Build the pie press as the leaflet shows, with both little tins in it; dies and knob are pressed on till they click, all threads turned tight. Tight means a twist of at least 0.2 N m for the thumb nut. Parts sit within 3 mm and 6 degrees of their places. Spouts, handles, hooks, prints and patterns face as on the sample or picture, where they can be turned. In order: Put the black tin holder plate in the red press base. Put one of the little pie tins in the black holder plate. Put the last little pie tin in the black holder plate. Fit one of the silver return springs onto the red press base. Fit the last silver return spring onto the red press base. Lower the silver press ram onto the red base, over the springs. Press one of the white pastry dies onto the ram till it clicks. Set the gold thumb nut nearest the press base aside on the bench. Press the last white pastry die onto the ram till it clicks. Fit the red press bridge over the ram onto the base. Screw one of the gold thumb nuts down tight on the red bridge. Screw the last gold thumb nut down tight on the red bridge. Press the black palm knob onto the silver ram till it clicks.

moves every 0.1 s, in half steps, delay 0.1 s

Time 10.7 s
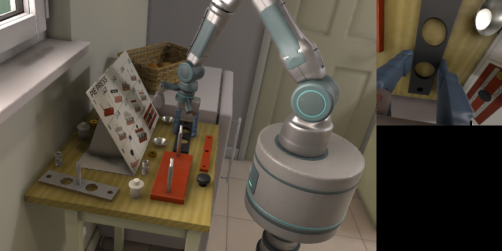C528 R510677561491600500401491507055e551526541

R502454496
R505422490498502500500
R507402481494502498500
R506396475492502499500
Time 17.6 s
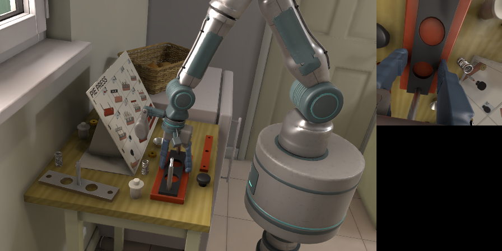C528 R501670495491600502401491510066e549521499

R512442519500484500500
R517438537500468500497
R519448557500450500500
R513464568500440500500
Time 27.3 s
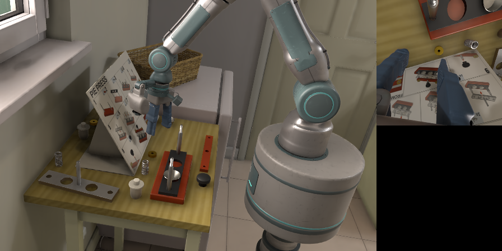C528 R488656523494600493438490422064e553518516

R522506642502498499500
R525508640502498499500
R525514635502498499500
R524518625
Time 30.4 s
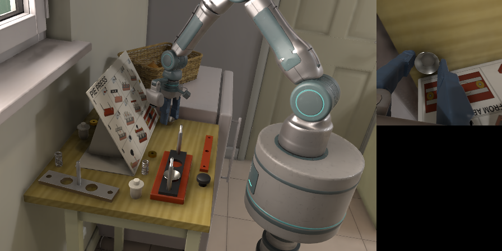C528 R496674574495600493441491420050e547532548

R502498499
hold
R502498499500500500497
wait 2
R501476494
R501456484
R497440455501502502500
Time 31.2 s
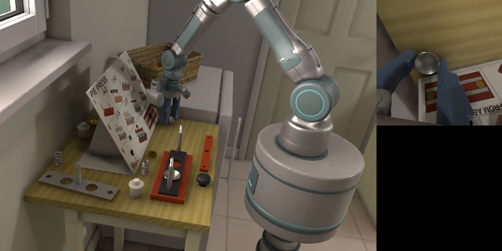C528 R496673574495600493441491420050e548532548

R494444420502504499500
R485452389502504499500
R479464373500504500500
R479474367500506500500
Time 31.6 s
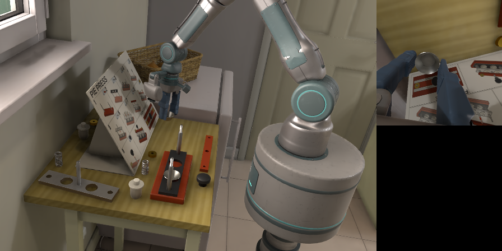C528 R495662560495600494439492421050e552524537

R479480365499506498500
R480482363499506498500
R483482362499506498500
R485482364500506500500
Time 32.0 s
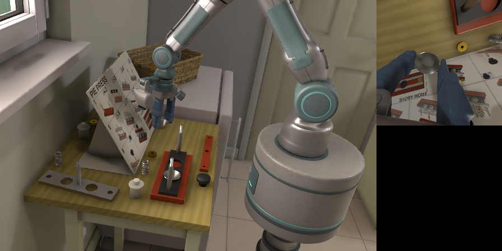C528 R490658534496600495436493424050e552520522

R491484369500506500500
R503488381497506500500
R513490397497506500500
R527494419497506500500
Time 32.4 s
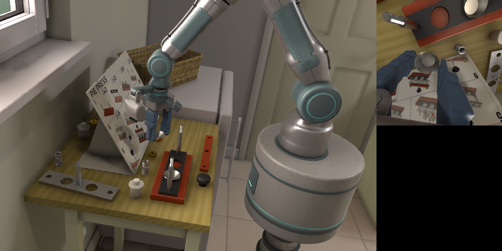C528 R488655507496600496432495426050e553518509

R538496438497506500500
R548500457496506501500
R554504475497506503500
R552514493
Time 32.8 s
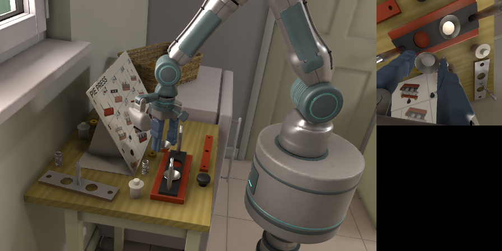C528 R495655494496600496429494430050e557515502

R545522505
R531526511497500500500
R519526510
R509516506499500499500
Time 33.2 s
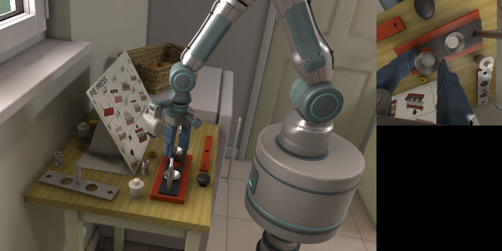C528 R504659493494600495428492431050e559514502

hold
hold
hold
hold
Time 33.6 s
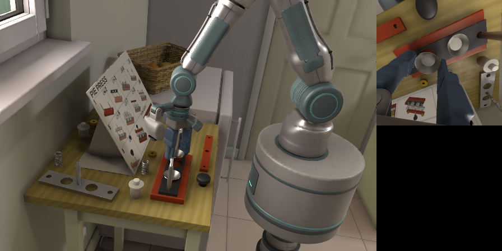C528 R505661494495600494428492431050e557515503

hold
R503498503
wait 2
R501498501
hold
R501500501
R503508500
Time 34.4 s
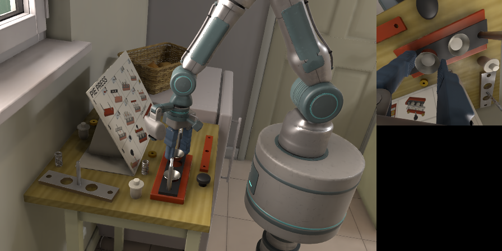C528 R505662494495600494428492431050e557515503

R504520499
R504524499
R503522500
R503516500
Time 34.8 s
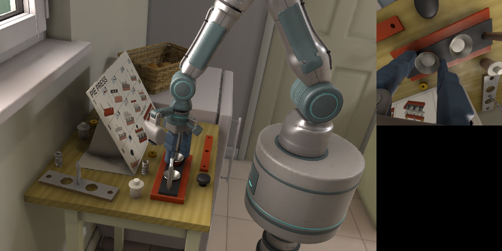C528 R505666494495600494428492431050e554517502

R503514500
hold
hold
hold
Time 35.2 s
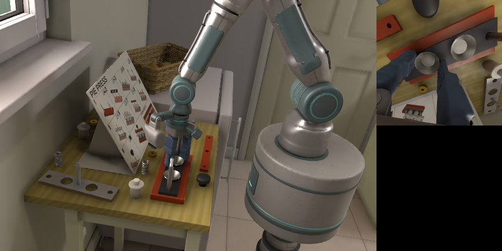C528 R505668494495600494428492431050e552519502

R501498501500500500511
hold
hold
hold
hold
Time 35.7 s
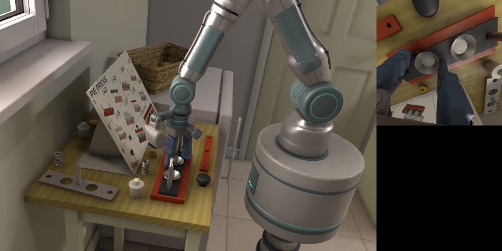C528 R505668494495600494428492431061e552519502

R500498497
R499498496
hold
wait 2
R500480500
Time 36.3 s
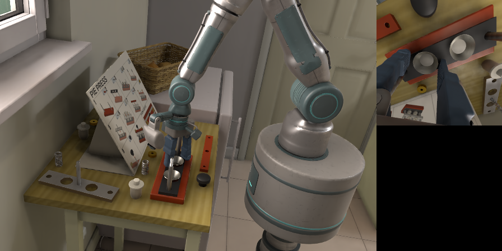C528 R505668494495600494428492431061e551519502

R499462499500498503500
R486452492501486504500
R473456485504472504478
R455464482508458506500
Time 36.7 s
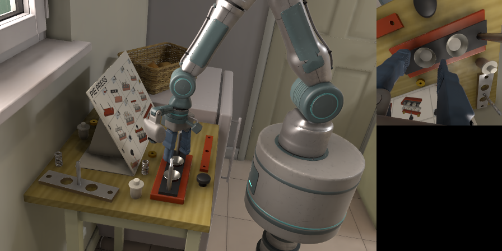C528 R503661493494600495433492426061e556516502

R450472485511448507500
R449482490512444506500
R450488494511444507500
R460498498510452507500
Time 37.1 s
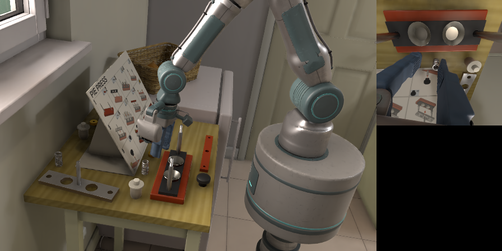C528 R492657490491600499464496407039e556516499

R468506498508462506500
R480514501505476503500
R490516500502486502500
R498510502
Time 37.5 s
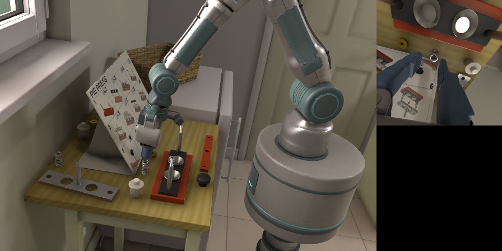C528 R486659489488599501487500401039e552519498

hold
R502498502
hold
R502502500
R502518502
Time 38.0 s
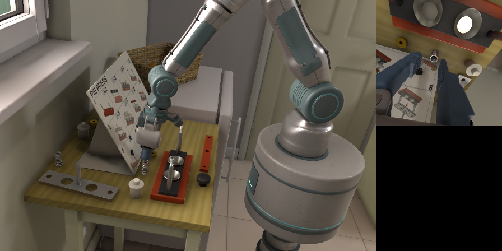C528 R486660489488599501489500401039e551520498

R502536502
R502550502
R500552502
R502544502
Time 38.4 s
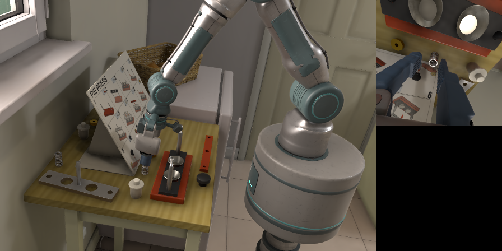C528 R486667489488599501489500401039e546523497

R502530502
R502514504
R503502506
hold
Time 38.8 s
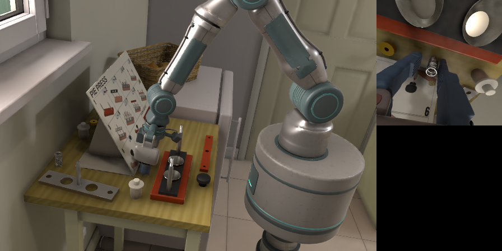C528 R486674490488599501489500401039e542527497

hold
R502498502
R502498502500500500476
hold
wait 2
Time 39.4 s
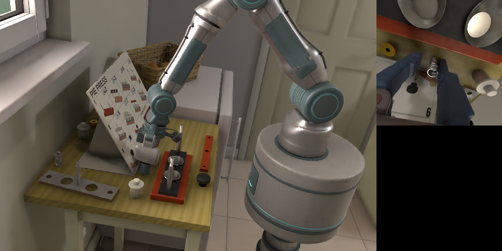C528 R486674490488599501489500401039e542527497

hold
hold
hold
hold
R502498502500500502494
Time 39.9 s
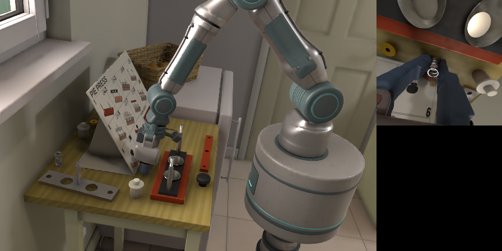C528 R486674490488599501489500401021e542527497

hold
R502498500500500500500
hold
hold
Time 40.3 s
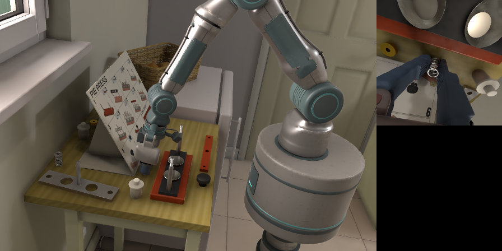C528 R486674490488599501488500401021e542527497

R504474500
R508448495
R518414478500504500500
R530396460500508500500
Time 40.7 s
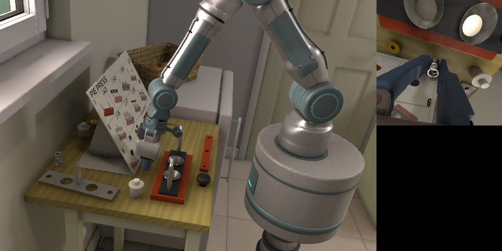C528 R487668489488599501488500401021e545524497

R539384443500510500500
R545384435500512500500
R549392427500514498500
R554406425500514498500
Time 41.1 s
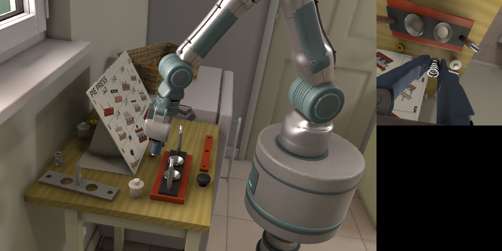C528 R494645478487599503481500402021e563512495

R552430428500512498500
R547456438500508498500
R534488454498506499500
R520510474498504499500
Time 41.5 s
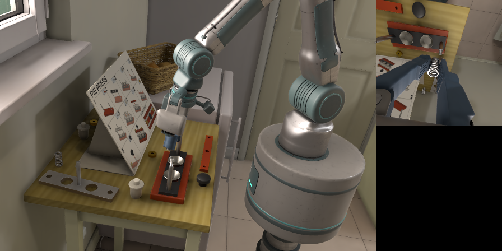C528 R504632464488599505473501404021e577507493

R510514491
hold
hold
R502496501
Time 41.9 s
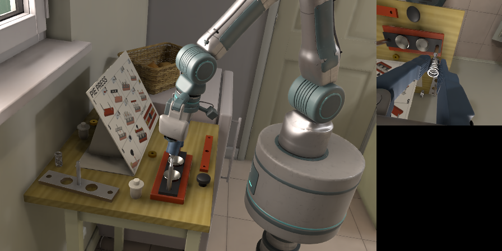C528 R505635462488599504472500404021e577507491

R502500501
R501518504
R502538506
R499552504
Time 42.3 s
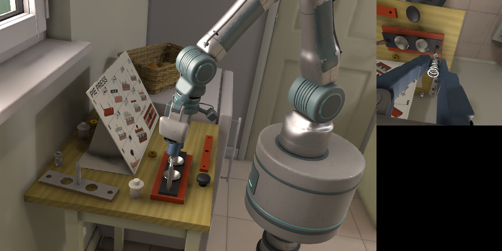C528 R505637462488599504472500404021e576507491

R501558502
R502560501
R503560503
R502560501
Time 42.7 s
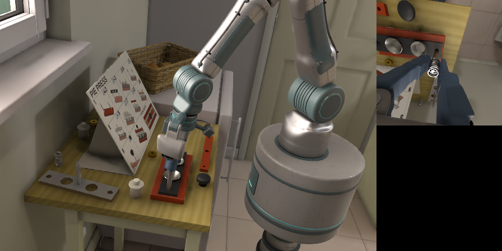C528 R505650462488599504472501404021e568511487

R502560501
R502552501
R502542501
R502530501
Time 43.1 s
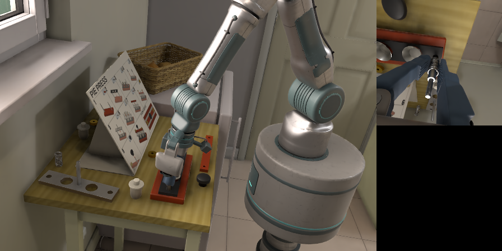C528 R505661462488599504472500404021e560517483

R502522501
hold
hold
R501500502
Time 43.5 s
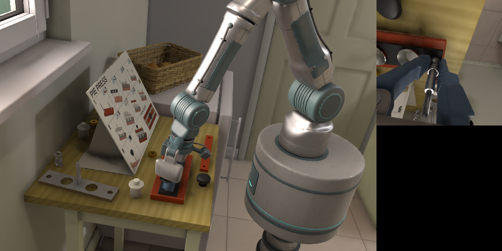C528 R505665462488599504472500404021e557519481

hold
R501500502500500500511
hold
hold
hold
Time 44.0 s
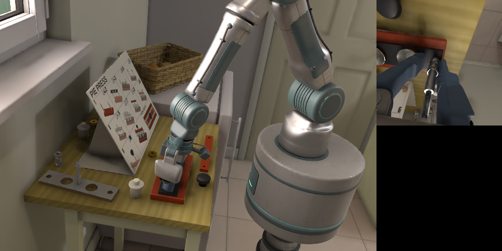C528 R505666462488599504472500404032e556519481

hold
R502496499
R501496496
hold
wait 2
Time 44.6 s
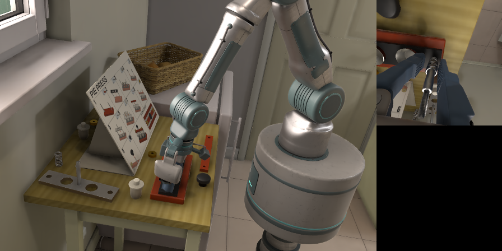C528 R505666461488599504472500404032e556520481

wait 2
R502476501
R502452501
R502422501
R502406501
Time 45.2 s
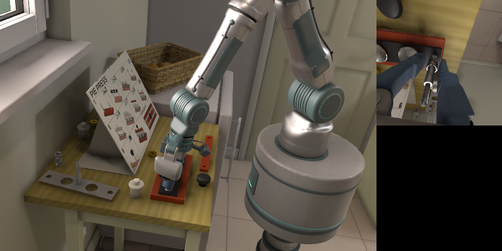C528 R505661461488599504472500404032e559517482

R502398501
R496406501
R471422502501506504500
R443442504505512509508
